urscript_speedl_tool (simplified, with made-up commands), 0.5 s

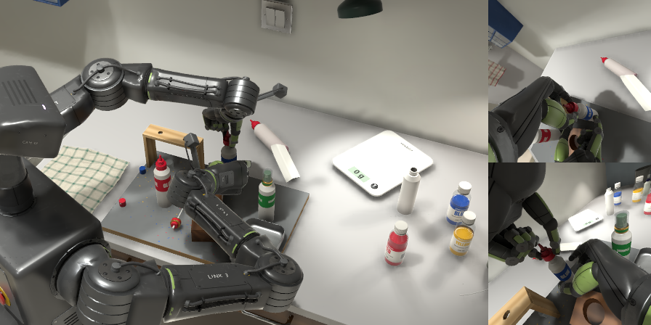R -32 1089 1196, -7 53 84, 100 0 8, 33, tips 15 14 124, 15 80 125, 6 44 74, -10 40 66, -21 39 59. L -34 1029 1219, 0 100 0, 43 0 -90, 11, tips 16 -29 124, 15 -64 125, 7 -45 64, -10 -42 57, -22 -42 52. Base. Camera 1187, 0 67 74, 100 0 0

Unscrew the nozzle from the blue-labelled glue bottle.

right: speedl(in_tool([0.075, 0.018, -0.174, 0.18, -0.21, -0.21]), a=5)
right: rq_move(168)
right: set_thumb([0.000, 0.000, 0.000])
right: set_index([0.000, 0.000, 0.000])
right: set_middle([0.000, 0.000, 0.000])
right: set_ring([0.000, 0.000, 0.000])
right: set_little([0.000, 0.000, 0.000])
left: speedl(in_tool([0.000, 0.000, 0.000, 0.00, 0.00, 0.00]), a=5)
left: rq_move(255)
left: set_thumb([0.000, 0.000, 0.000])
left: set_index([0.000, 0.000, 0.000])
left: set_middle([0.000, 0.000, 0.000])
left: set_ring([0.000, 0.000, 0.000])
left: set_little([0.000, 0.000, 0.000])
set_base([0.000, 0.000, 0.000])
